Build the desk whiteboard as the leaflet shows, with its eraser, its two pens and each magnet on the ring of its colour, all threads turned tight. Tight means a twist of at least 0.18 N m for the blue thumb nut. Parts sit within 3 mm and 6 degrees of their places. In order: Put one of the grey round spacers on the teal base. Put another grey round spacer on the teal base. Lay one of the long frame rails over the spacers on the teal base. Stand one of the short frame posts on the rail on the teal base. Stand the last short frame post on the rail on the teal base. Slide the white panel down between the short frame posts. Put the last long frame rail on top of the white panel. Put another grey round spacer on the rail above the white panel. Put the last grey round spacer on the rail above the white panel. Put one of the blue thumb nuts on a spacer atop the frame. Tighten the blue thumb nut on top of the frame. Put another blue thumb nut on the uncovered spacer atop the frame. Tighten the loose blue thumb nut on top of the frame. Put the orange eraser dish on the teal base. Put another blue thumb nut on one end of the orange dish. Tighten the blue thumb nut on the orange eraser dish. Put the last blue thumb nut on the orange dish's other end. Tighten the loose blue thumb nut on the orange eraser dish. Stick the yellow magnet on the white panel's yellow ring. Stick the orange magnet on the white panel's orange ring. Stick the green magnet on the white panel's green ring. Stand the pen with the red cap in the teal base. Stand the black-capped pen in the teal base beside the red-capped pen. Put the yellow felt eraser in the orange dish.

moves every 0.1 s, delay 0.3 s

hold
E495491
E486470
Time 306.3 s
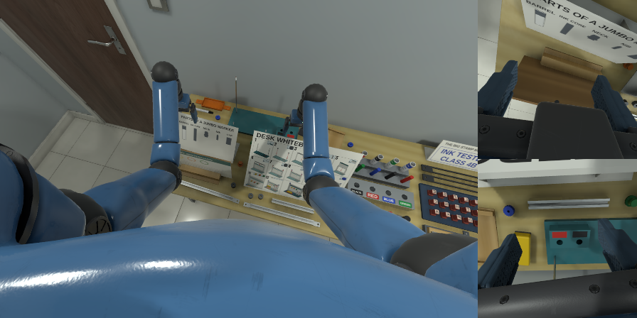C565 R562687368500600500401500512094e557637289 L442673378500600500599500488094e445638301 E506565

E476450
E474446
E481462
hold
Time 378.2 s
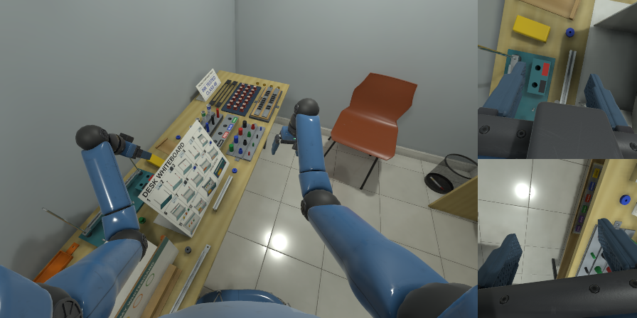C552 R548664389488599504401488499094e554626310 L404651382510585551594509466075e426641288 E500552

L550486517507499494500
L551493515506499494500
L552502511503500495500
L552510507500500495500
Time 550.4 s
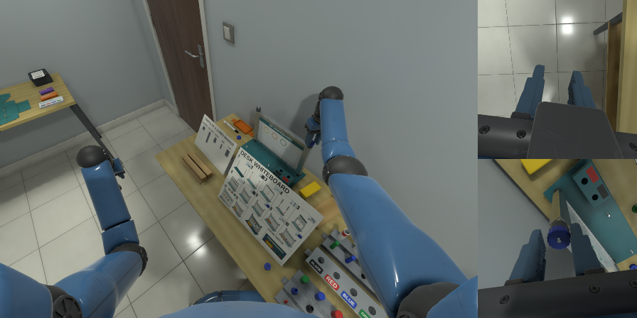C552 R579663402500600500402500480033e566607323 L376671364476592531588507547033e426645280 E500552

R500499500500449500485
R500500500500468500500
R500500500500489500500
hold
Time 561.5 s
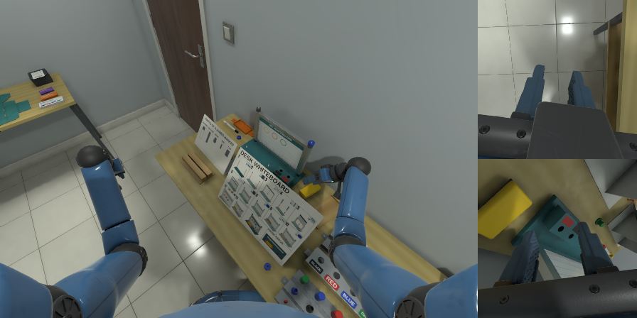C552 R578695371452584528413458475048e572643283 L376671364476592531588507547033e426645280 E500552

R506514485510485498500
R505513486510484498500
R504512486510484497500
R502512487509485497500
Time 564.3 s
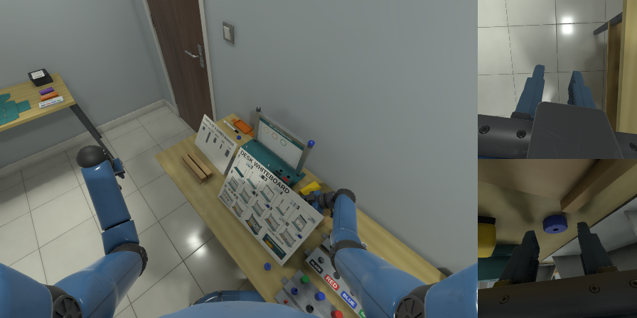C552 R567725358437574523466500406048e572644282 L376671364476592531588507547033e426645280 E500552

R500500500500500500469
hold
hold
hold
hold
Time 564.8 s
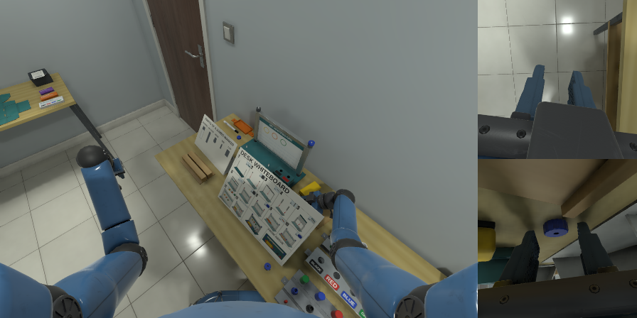C552 R567726358437574523466500406048e572644282 L376671364476592531588507547033e426645280 E500552

hold
hold
hold
R500486500
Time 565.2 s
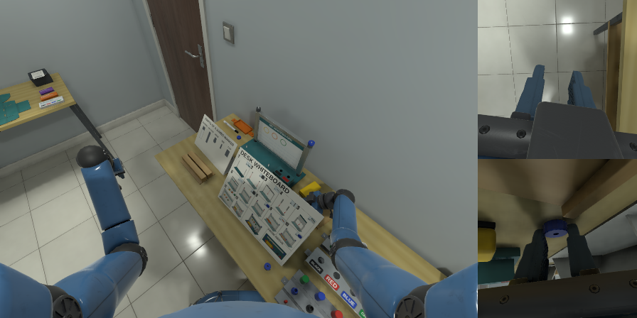C552 R567726358437574523466500406027e572644282 L376671364476592531588507547033e426645280 E500552

R500471500
R500459499499502503500
R500452499497505506500
R500448500495507507500
R497448503494508506500
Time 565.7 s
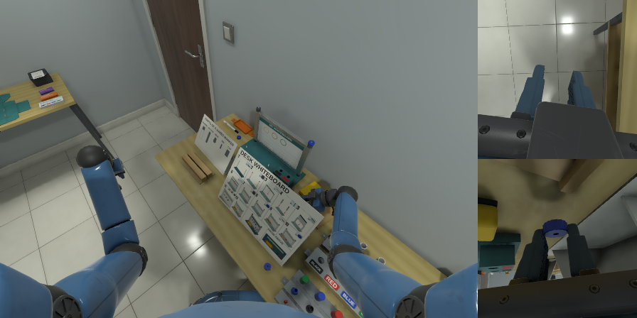C552 R567717358437574523465500406027e570646279 L376671364476592531588507547033e426645280 E500552

R493450508493508504500
R488452513492507501500
R484455519493507497500
R482459523494508494500
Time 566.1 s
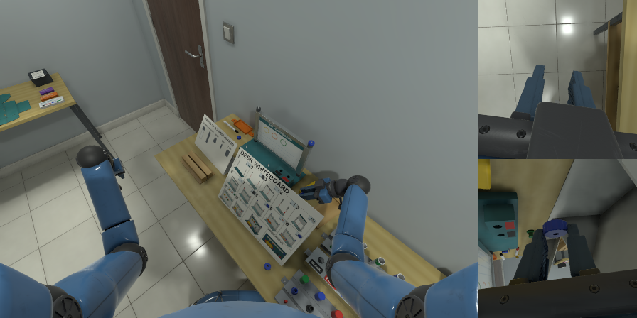C552 R567695359434571525455490411027e568648274 L376671364476592531588507547033e426645280 E500552

R480461525496508494500
R478463525497508494500
R477467524498508493500
R477471522498508493500
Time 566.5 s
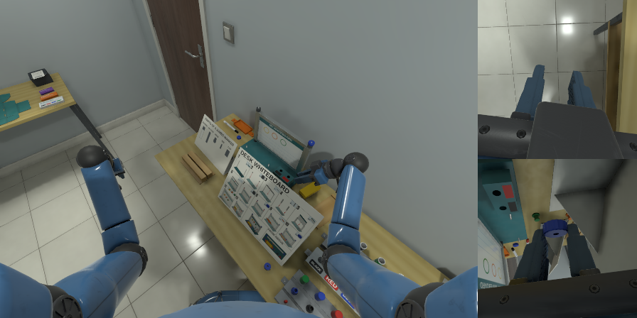C552 R560676368441577525444484418027e567646279 L376671364476592531588507547033e426645280 E500552

R477476519498507494500
R479482516499505495500
R482487513499504495500
R486491509499503496500
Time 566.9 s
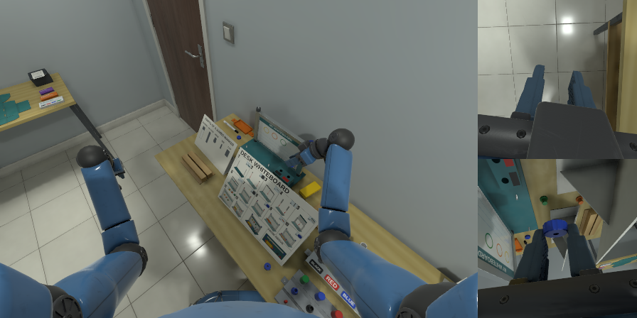C552 R550662378453584528433488426027e563643288 L376671364476592531588507547033e426645280 E500552

R492495505
hold
hold
hold
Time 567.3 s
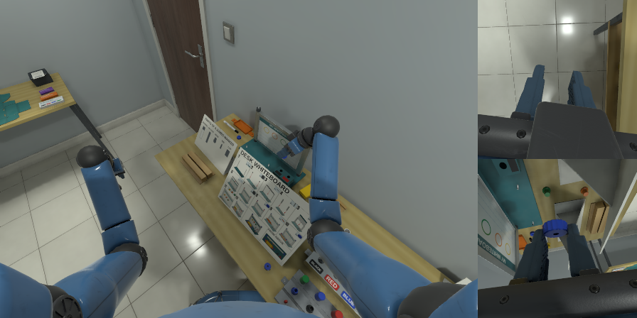C552 R542657383460587529429491430027e558639293 L377671364476592531588507547033e426645280 E500552

hold
R500500500500500499500
B502502498
B505506496
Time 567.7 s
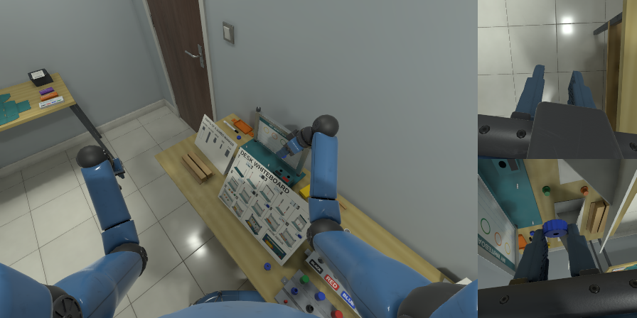C552 R542657383460587529429491430027e558639294 L376671364476592531588507547033e426645280 E500552

B508511493
B512515491
B516519488
B519523486
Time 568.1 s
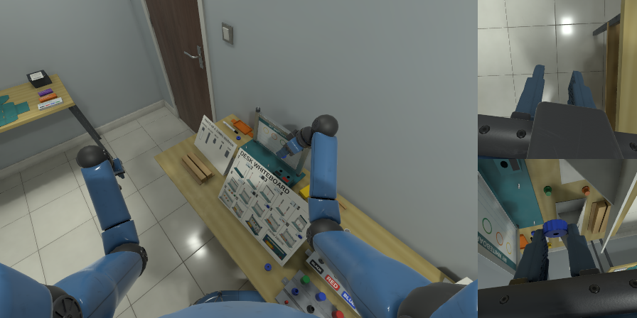C552 R542657384461587529429491430027e557639295 L376671365476592531588507547033e425645281 E500552

B522527483
B524530481
B527533479
B529535477
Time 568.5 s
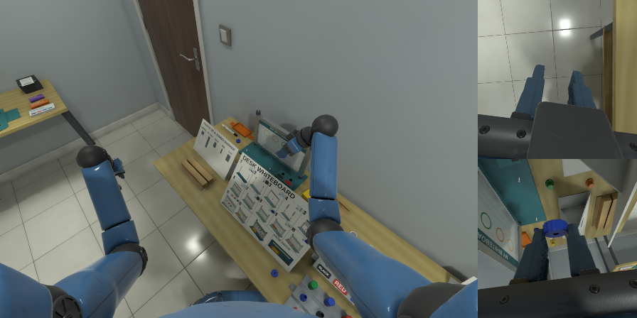C552 R542657384461587529429491430027e559639293 L376671364476592531588507547033e427645279 E500552

B531537476
B532539475
B534541474
B535542473
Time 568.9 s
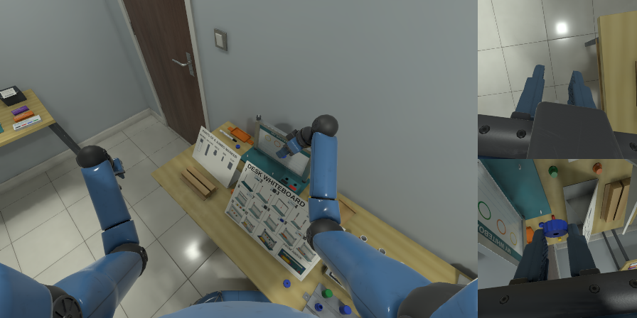C552 R542657384461587529429491430027e558639295 L376671365476592531588507547033e426645281 E500552

B536543472
R500500500 B536543472
B536543472
B535542473
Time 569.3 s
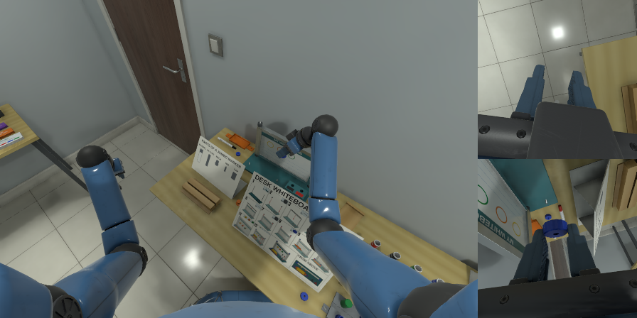C552 R542657384461587529429491430027e560639293 L376671364476592531588507547033e428645278 E500552

B535541473
B534540474
B532539475
B529536477
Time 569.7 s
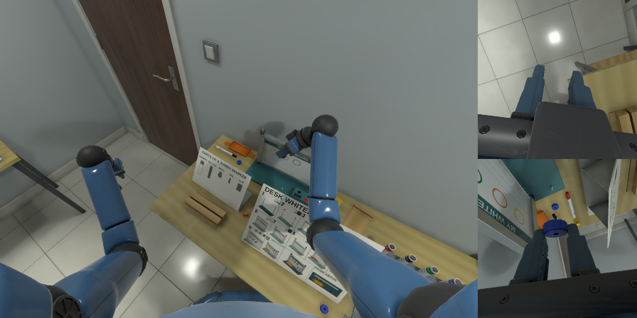C552 R542657383461587529429491430027e560639293 L377672364476592531588507547033e428645277 E500552

B527533479
B525530480
B523528482
B519524485
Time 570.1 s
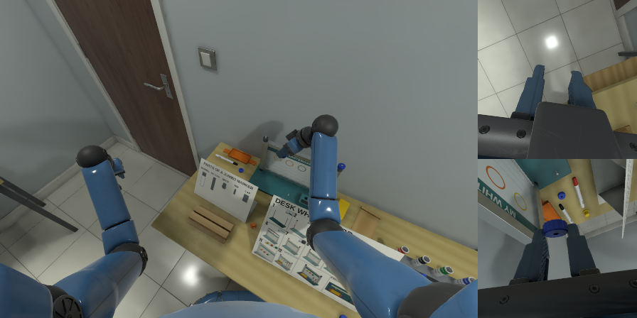C552 R542657383461587529429491430027e560639292 L377672364476592530588507547033e428645278 E500552

B516520487
B513516490
B510512492
B506508495
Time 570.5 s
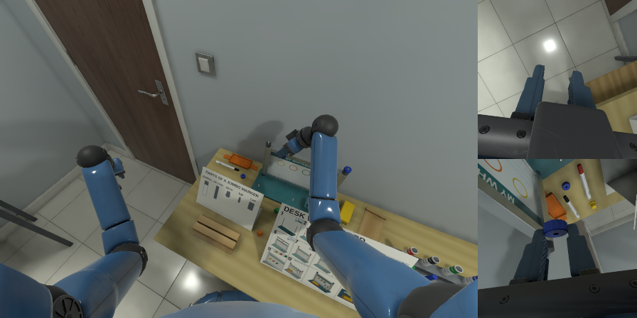C552 R542657383461587529429491430027e558639294 L377672364476592530588507547033e426645280 E500552

hold
hold
hold
hold
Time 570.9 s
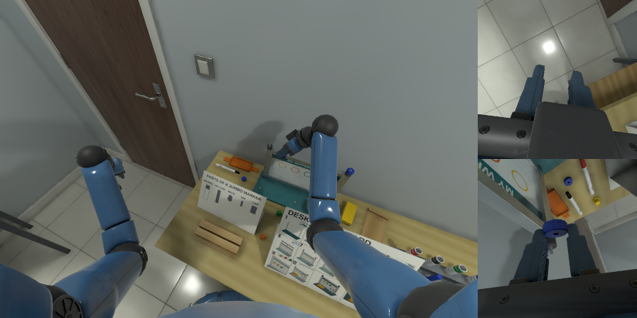C552 R542657383461587529429491430027e558639293 L377672364476592530588507547033e426645279 E500552

hold
hold
R492497509504503501500
R485494517508506502500
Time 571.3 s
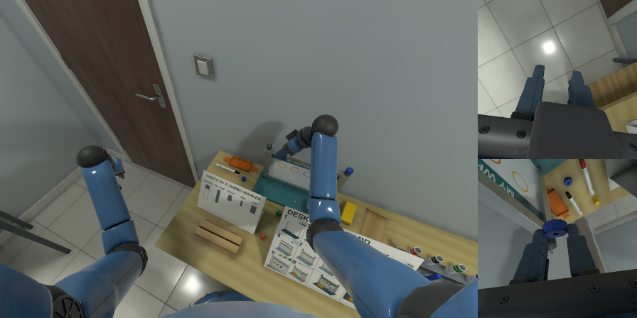C552 R542657384461587529429491430027e557639294 L376671364476592531588507547033e426645280 E500552

R483493519509507502500
R484493517509506502500
R486493514508505502500
R489494511507504502500
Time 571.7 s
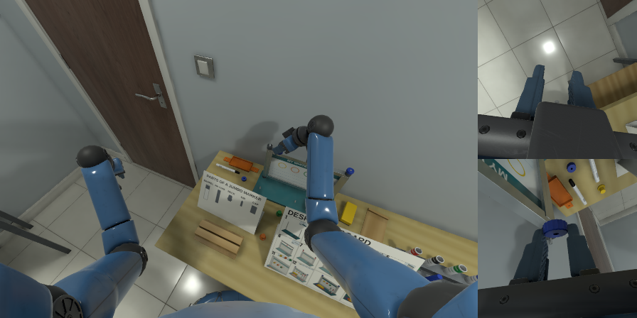C552 R539656387461585536426494433027e556639293 L376671364476592531588507547033e426645280 E500552

R494497506
R499499502501501501500
hold
hold
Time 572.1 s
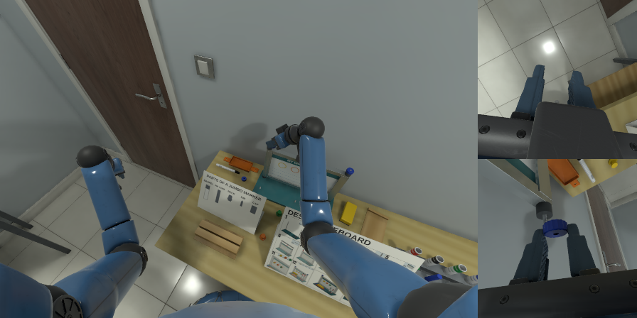C552 R533653394462579549421500439027e554640293 L377671364476592531588507547033e426645280 E500552

hold
hold
R499500509502501501500
R498501518504503502500
R498504517503503502500
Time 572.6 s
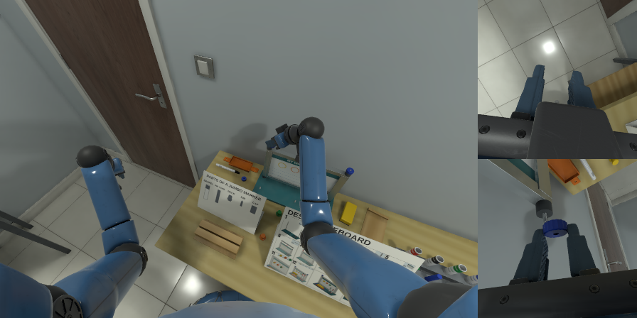C552 R532653394462578550420500440027e554640292 L376671364476592531588507547033e426645280 E500552

R499509512502502501500
R499510506
R499509502
R500505500
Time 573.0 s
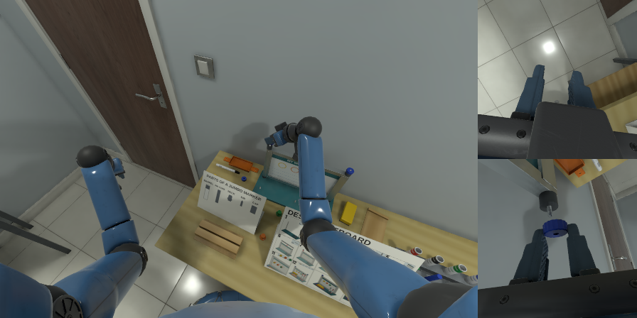C552 R532654400462575554419500442027e553639294 L376671364476592531588507547033e426645280 E500552

hold
hold
hold
R500503500
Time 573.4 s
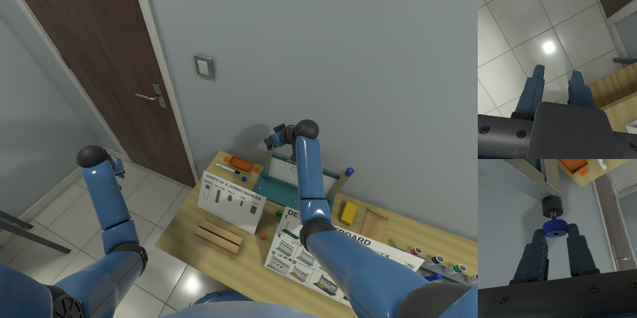C552 R532657402462575555418500443026e553639294 L376671364476592531588507547033e426645280 E500552

R499504500
R499505500
R499504500
R499503500
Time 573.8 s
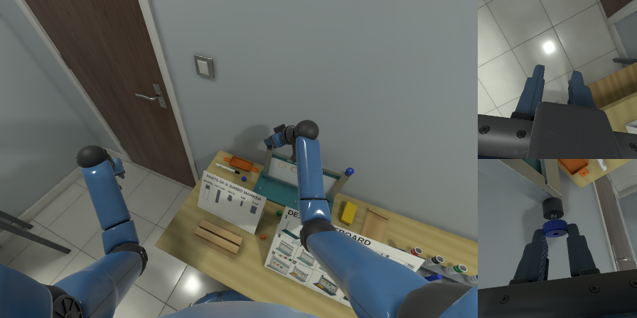C552 R532658402462575555418500443026e553639294 L376671364476592531588507547033e426645280 E500552

hold
R499500500
hold
R499500500500500501510
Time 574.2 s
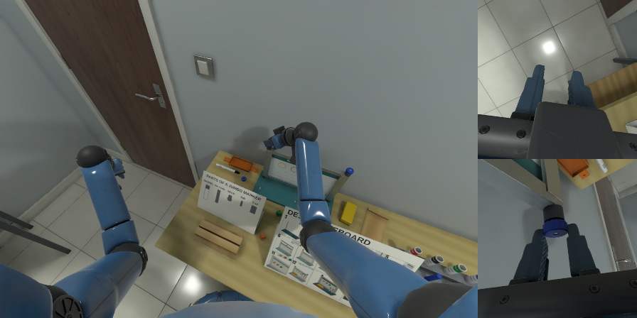C552 R532660402462575555418500443026e553640293 L376671364476592531588507547033e426645280 E500552

R499500500500499501507
hold
R499500500500500500500
hold
R500500500497500498500
R501500499493500495500
